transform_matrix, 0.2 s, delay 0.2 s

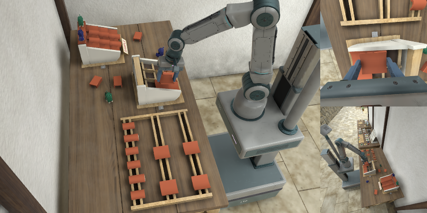R 434 -151 136, 19 -1 -98, 98 -5 19, 65. Base. Camera 690 795 1169, -14 -60 -79, -97 23 1
matrix: 0.048 0.981 0.186 0.434 0.999 -0.047 -0.006 -0.151 0.003 0.186 -0.983 0.136; gripper: 0.065
base: 0.000 0.000 0.000

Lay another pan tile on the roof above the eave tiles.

matrix: 0.052 0.970 0.236 0.445 0.999 -0.051 -0.010 -0.220 0.002 0.236 -0.972 0.125; gripper: 0.054
